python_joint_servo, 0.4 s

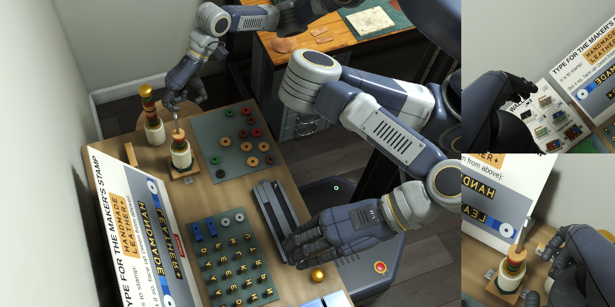R joints 64 38 -65 103 48 -74 17, 505 -209 1024, -1 34 -94, 100 8 2, 26, tips 17 18 106, 16 75 107, 7 44 74, -10 40 66, -22 39 60. L joints -23 105 67 120 -61 -115 -94, 420 319 1261, 25 -4 -97, -95 16 -26, 96, tips 15 12 123, 21 -106 124, 4 -106 125, -13 -107 122, -28 -104 102. Torso joints 691. Base. Camera 669 549 2022, -19 -50 -85, -94 35 0
right.servo_j([1.124, 0.662, -1.140, 1.804, 0.843, -1.299, 0.293])
right.gripper.move(0.026)
right.move_thumb(0.017, 0.018, 0.106)
right.move_index(0.016, 0.075, 0.107)
right.move_middle(0.007, 0.044, 0.074)
right.move_ring(-0.010, 0.040, 0.066)
right.move_little(-0.022, 0.039, 0.060)
left.servo_j([-0.402, 1.825, 1.165, 2.096, -1.070, -2.005, -1.646])
left.gripper.move(0.096)
left.move_thumb(0.015, 0.012, 0.123)
left.move_index(0.021, -0.106, 0.124)
left.move_middle(0.004, -0.106, 0.125)
left.move_ring(-0.013, -0.107, 0.122)
left.move_little(-0.028, -0.104, 0.102)
torso.move(0.691)
base.move(0.000, 0.000, 0.000)

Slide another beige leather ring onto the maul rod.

right.servo_j([1.308, 0.557, -1.304, 1.717, 0.995, -1.249, -0.174])
right.move_thumb(0.016, 0.019, 0.106)
right.move_index(0.016, 0.076, 0.107)
right.move_little(-0.021, 0.039, 0.060)
left.servo_j([-0.403, 1.826, 1.163, 2.095, -1.072, -2.005, -1.644])
